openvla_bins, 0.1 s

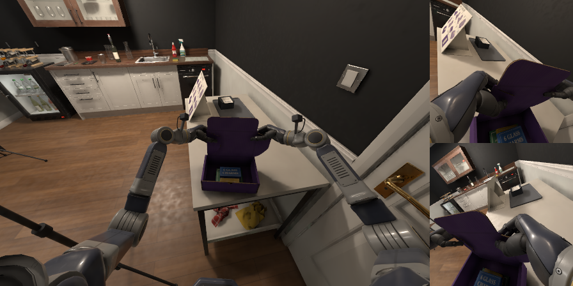R 172 -23 645, -87 34 36, 6 -65 75, 0, tips 17 41 124, 23 53 125, 4 53 124, -12 52 122, -26 51 109. L 1 -18 659, 86 42 28, -5 63 -77, 4, tips 14 -37 123, 21 -55 125, 4 -56 125, -12 -57 121, -28 -56 109. Base. Head 3 40. Camera 594, 0 -76 -65

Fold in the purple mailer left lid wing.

128 128 128 128 128 128 0 128 127 129 128 129 129 128 128 128 128 128 128 128 128 128 128 128 128 128 128 128 0 128 127 128 128 128 128 128 128 128 128 128 128 128 128 128 128 128 128 128 128
